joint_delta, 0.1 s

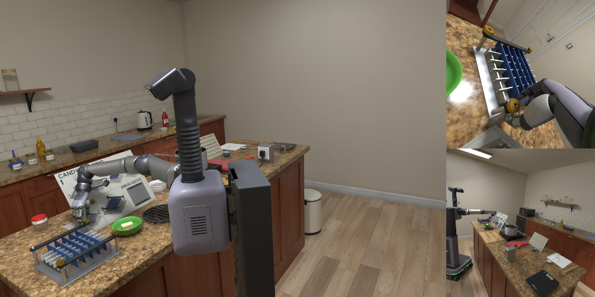R joints 98 59 69 47 -39 -85 -96, 525 -379 92, 1 1 -100, 19 98 1, 22, tips 13 15 104, 13 63 105, 6 36 62, -8 34 55. Torso joints 824. Base. Camera 25 824 657, -8 -96 -26, -99 10 -8

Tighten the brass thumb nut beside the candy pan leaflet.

R500499499499498500501501t500500500m500500500r500500500 B500500500
